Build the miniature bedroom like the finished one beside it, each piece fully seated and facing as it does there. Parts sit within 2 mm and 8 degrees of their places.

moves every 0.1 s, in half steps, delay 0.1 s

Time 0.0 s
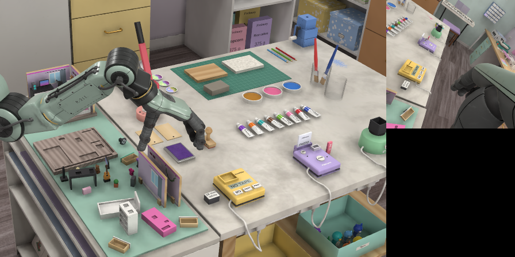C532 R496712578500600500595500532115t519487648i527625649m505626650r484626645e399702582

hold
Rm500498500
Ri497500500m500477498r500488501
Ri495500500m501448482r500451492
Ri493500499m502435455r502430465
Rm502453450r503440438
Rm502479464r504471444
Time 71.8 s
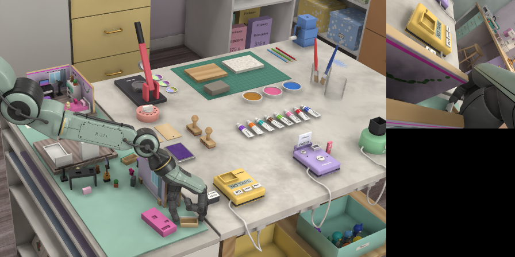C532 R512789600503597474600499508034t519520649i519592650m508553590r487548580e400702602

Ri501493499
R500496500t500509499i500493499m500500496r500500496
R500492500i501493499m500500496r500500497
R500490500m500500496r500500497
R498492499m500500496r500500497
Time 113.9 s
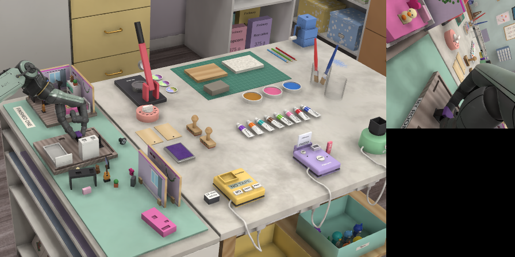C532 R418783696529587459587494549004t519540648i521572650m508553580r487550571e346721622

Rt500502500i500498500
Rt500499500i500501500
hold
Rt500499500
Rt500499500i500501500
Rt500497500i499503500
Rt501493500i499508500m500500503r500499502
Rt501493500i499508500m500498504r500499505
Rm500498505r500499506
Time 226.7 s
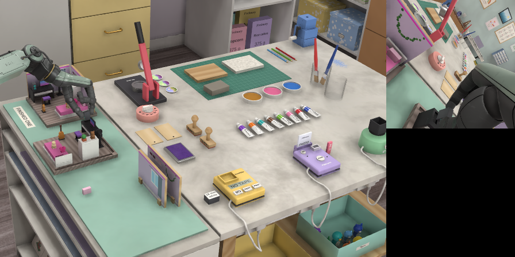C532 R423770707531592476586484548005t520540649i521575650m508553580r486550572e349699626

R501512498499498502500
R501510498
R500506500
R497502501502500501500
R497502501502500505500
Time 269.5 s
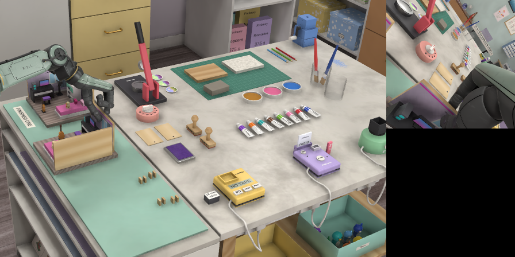C532 R439767696521596479587491548000t520544648i522566651m508554576r486552567e353700621

hold
hold
R500500500
hold
Rt501505499i501494498
Rt500502499i500498499
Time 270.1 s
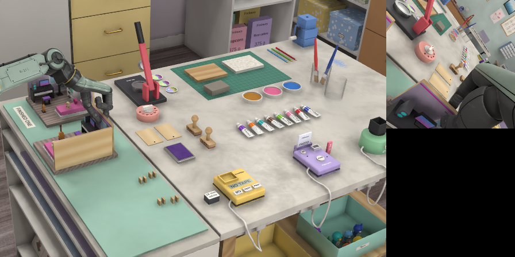C532 R439768696522596481587489548000t520544648i522566651m508554576r486552567e352701620

Rt500499500i500501500
hold
Rt500499500i500501500
Rt500499500i500501500
Rt500497500i499503500
hold
Ri499504500m500500502r500499502
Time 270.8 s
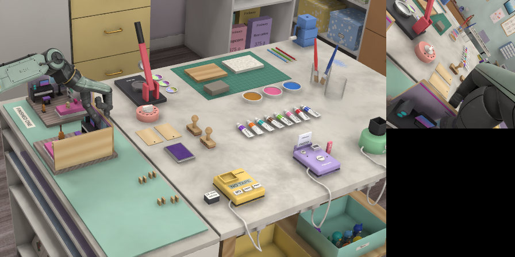C532 R439768696522596481587489548002t520541649i521569651m508554576r486552567e352701620

Rt500499500m500498505r500499506
Rt500501500i500501500m500498509
Rm500499505r501499507
Rr501499506
Rm500500503r500498505
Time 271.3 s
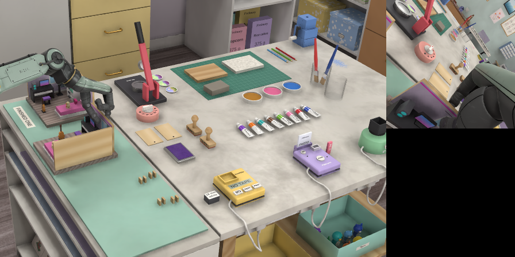C532 R439768696522596481587489548003t520540649i521572651m508553583r487550576e352701620

Rm500500503r500499503
R500498500r500499502
R500494500m499500503
R500488500
R500482500m500500503
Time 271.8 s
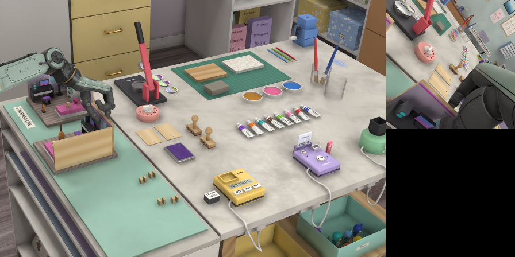C532 R439767696522596481587489548002t520541649i521572651m508552587r487548580e352701620

R500478500m500500502
R500478500
R500482500
R501488498
R500494500
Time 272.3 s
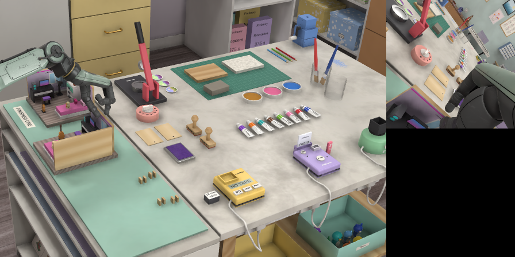C532 R439762696522596481587489548002t520541649i521572651m508552590r487548580e352701619

hold
hold
hold
R494478495t500497500i500503499
R488454488t500493500i499506499
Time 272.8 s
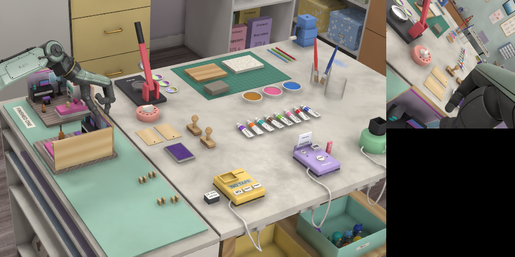C532 R438760696522596481587489548003t520540649i521572650m508552590r487548580e351701618

R476430477t500490500i499510500
R464412469t500490500i499510500
R462408468i499507500
R468418471
R475446479
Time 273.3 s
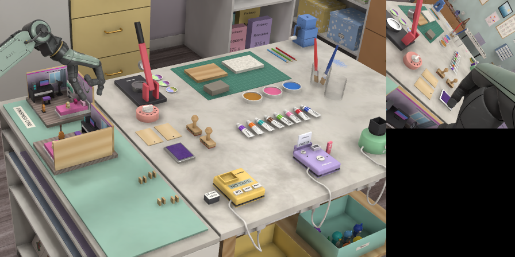C532 R430737688523596482587489548020t519529649i520584650m508552590r487548580e345703611

R483472485
R491488491
hold
hold
hold
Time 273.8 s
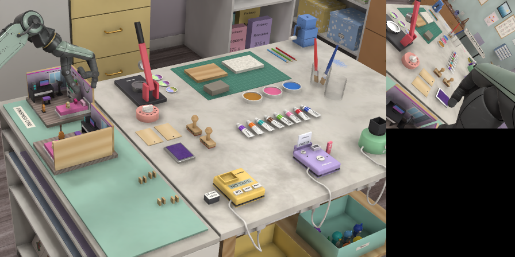C532 R427734686522596481587489548021t519528649i520584650m508552590r487548580e344703609

hold
hold
hold
hold
hold
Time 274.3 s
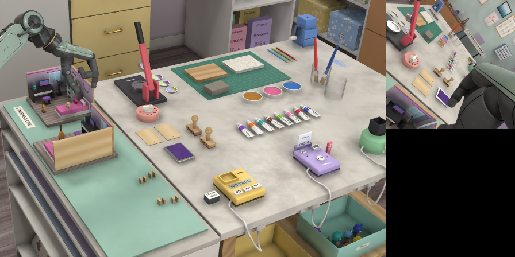C532 R427734686522596481587489548021t519528649i520584650m508552590r487548580e344703609

hold
hold
hold
hold
hold
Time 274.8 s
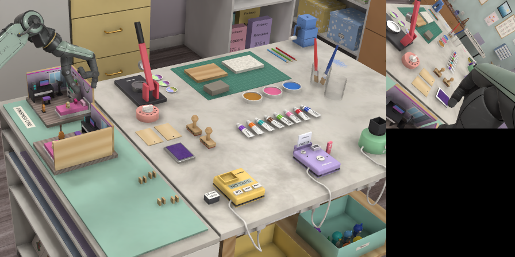C532 R427734686522596481587489548021t519528649i520584650m508552590r487548580e344703609

done
